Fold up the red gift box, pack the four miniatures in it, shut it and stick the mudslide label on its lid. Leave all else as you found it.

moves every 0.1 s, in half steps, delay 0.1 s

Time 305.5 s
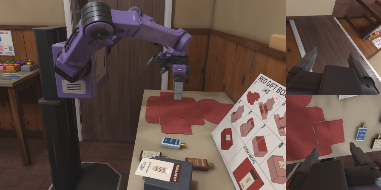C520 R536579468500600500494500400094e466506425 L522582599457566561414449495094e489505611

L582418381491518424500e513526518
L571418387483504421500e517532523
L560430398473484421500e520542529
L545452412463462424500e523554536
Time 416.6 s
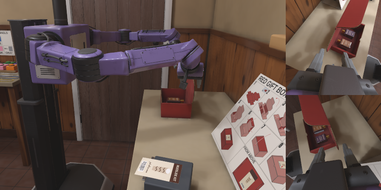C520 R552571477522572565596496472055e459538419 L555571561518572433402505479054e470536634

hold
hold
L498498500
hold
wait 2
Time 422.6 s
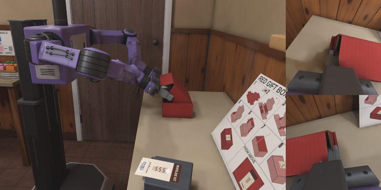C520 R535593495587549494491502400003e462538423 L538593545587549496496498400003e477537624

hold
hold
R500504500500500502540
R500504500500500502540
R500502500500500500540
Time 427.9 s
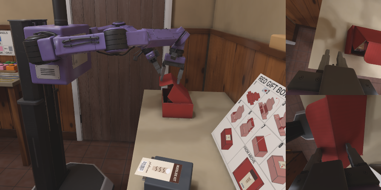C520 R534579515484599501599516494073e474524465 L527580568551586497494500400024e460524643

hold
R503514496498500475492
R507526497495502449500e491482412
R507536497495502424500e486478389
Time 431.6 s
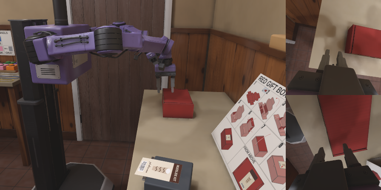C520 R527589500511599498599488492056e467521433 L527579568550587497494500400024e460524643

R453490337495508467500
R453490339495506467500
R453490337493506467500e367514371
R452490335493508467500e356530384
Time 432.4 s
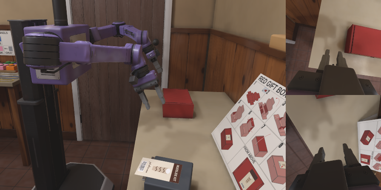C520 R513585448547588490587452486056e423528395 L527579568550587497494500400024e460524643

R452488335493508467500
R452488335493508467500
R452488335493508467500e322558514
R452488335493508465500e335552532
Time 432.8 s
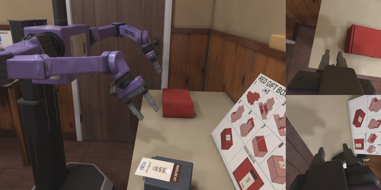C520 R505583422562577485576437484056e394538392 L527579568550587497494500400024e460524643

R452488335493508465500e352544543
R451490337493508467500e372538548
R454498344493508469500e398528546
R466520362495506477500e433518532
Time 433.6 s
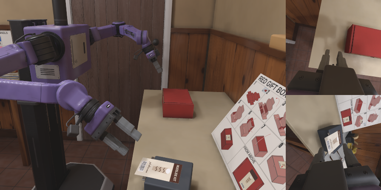C520 R494586380579558478555418484056e368545401 L527579568550587497494500400024e460524643

R498502498
hold
hold
R521516493 L500500500
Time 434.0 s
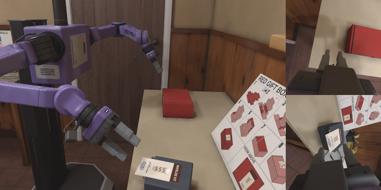C520 R494588379579557477555418484056e368545401 L527579568550587497494500400024e460524643

R543530486
R557540482
R555542484
R540528488
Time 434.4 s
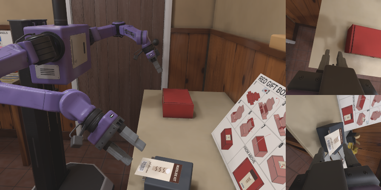C520 R499591377579557477555418484056e373545398 L527579568550587497494500400024e460524643

hold
R507504497
hold
hold
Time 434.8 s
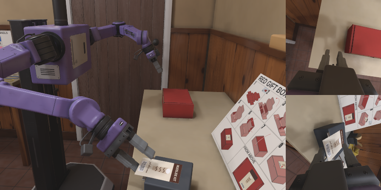C520 R504595375579557477555418484056e379544396 L527579568550587497494500400024e460524643

hold
R500500500500500500460
R500500502500500500460
R500498500500500498460
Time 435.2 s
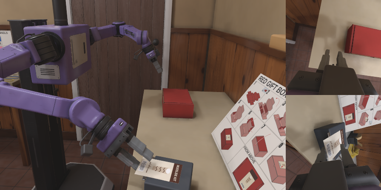C520 R503595375578558477556418484026e379544396 L527579568550587497494500400024e460524643

hold
hold
R498500502
R500486500
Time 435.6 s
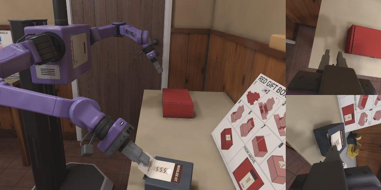C520 R504595375579557477554418484000e379544396 L527579568550587497494500400024e460524643

R508458499
R516426498
R522400501
R526404532
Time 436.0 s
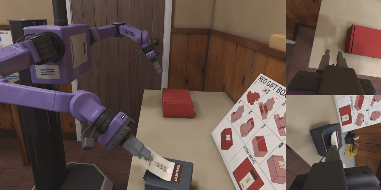C520 R505588375579557477555418484000e379543396 L527579568550587497494500400024e460524643

R530432583500496500500
R537464631500494500500
R543486660500492500500
R543494672500492500500
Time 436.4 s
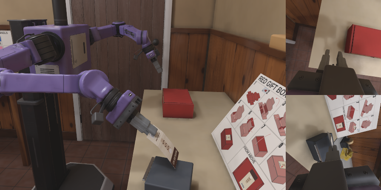C520 R511578391579557479555418485000e384542394 L527579568550587497494500400024e460524643

R543496674500492500500
R543498676500492500500
R543498676500492500500
R543500676500490500500
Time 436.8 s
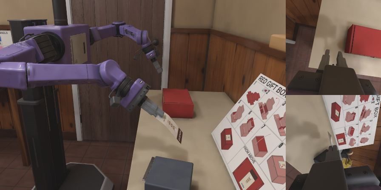C520 R517577415580557482556418487000e394538392 L527579568550587497494500400024e460524643

R543500676500490500500
R540500678500490500500
R540500678500492500500e665450549
R540498678500492500500e664458567
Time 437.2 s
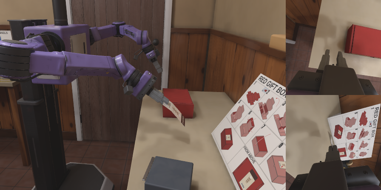C520 R524577443581557486556418491000e417529393 L527579568550587497494500400024e460524643

R540498678502492500500e658468582
R542498678502490500500
R540498678500490500500
R540498678500490498500
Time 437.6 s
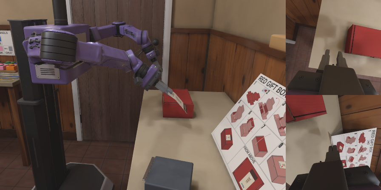C520 R531577471581557490557418493000e443523405 L527579568550587497494500400024e460524643

R540500678500490500500e614490634
R540498678500490500500e599500638
R540498678500490500500e584508642
R533498648e562506625
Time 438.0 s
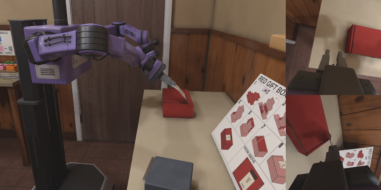C520 R538577499582557493557418496000e462520425 L527579568550587497494500400024e460524643

R520498596e536506582
R509498546
hold
hold
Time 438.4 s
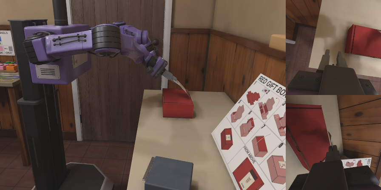C520 R541577514582557495557418497000e470521441 L527579568550587497494500400024e460524643

hold
hold
hold
R500518498502500500500
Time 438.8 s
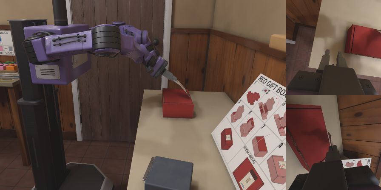C520 R541577514582557495557418497000e470521441 L527579568550587497494500400024e460524643

R498534498
R488550500
R475552502
R469556502e505528505
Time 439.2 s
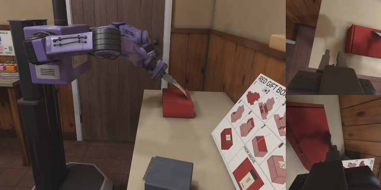C520 R540583514582557496557418496000e470524441 L527579568550587497494500400024e460524643

R469556502e505534505
R478558501
R484556500
R492538501
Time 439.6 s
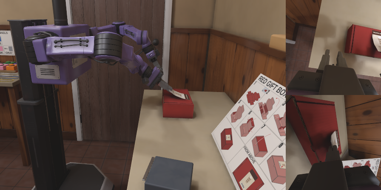C520 R536591515582557496557418496000e471527442 L527579568550587497494500400024e460524643

hold
R498508500
hold
hold
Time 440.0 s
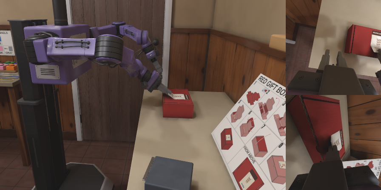C520 R536595515582557496557418496000e471530442 L527579568550587497494500400024e460524643

hold
hold
R498500500500500500514
hold
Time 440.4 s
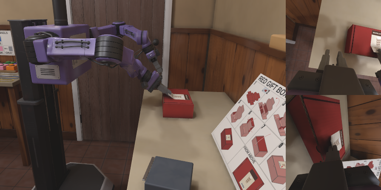C520 R536595515582557496557418496000e471530442 L527579568550587497494500400024e460524643

hold
hold
R496500499
R482494501
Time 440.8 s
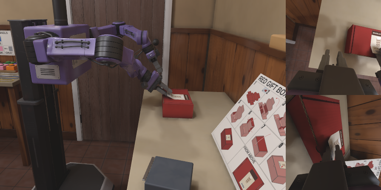C520 R536595515582557496557418497014e471530442 L527579568550587497494500400024e460524643

R465486501
R467472501
R486464500
R522474499e500492502
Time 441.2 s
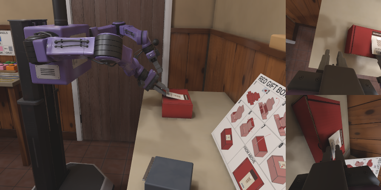C520 R531592515582557496557418496015e471528441 L527579568550587497494500400024e460524643

R551496497e503504509
R551528497e506524513
R533550499e506530513
R512548500e505530509
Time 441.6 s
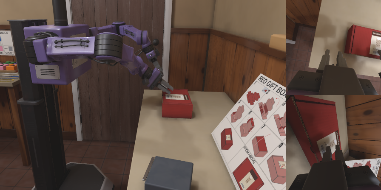C520 R538592514582557495557418496015e471528442 L527579568550587497494500400024e460524643

R502526498500500500500
R498490500
R504470499
R535466497
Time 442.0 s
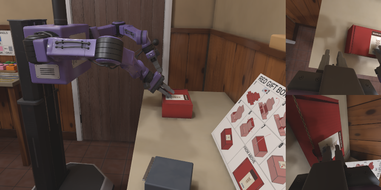C520 R538595514582557495557418496015e472530443 L527579568550587497494500400024e460524643

R565476496e502492510
R561510497e506512517
R541534498e506528515
R516538500e504520513
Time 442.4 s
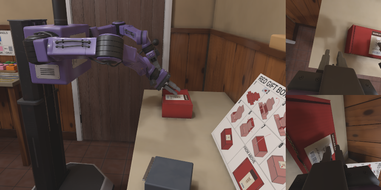C520 R547593514582557495557418496015e472530445 L527579568550587497494500400024e460524643

R504522499e501510504
R500490500e499496496
R506472499
R535468497
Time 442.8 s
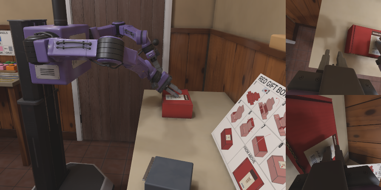C520 R548595514582557495557418496014e472531445 L527579568550587497494500400024e460524643

R563478495
R561508497
R540534500
R516538498e503528509
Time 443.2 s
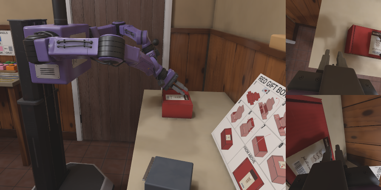C520 R556592513582557495557418496015e473530447 L527579568550587497494500400024e460524643

R504520499e501514504
R500492498e499498496
R498470498e497482491
R486440498e494466483
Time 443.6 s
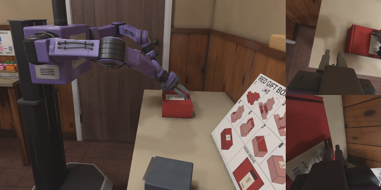C520 R557595514582557496557418496014e473532449 L527579568550587497494500400024e460524643

R474418500e491458476
R473430502
hold
hold
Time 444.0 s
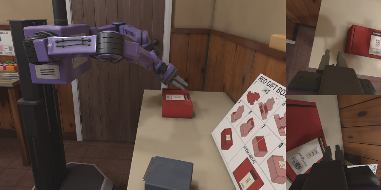C520 R553583514582557496557418496015e472526445 L527579568550587497494500400024e460524643

R500496500
hold
hold
R464484468507508509540 L498498500500500500540
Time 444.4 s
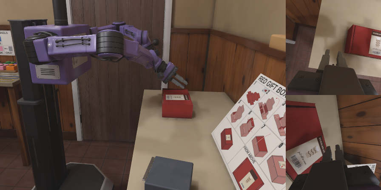C520 R553583514582557495557418496015e472526445 L527579568550587497494500400024e460524643

R432472439515514518540 L500500500500500500540
R404460413521520525540e454460400 L500500500500500500540
R391456403524522530540e440460388 L498498498500500500540
R387454402524522532500e431464391
